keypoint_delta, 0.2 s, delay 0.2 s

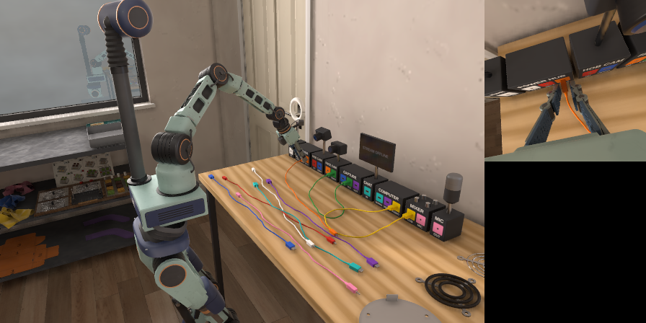R 253 631 1629, 46 86 22, 41 1 -91, 23. Base. Camera 685, -2 36 93, 100 6 0

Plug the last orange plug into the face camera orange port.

R483473461507501490501501488 B500500500
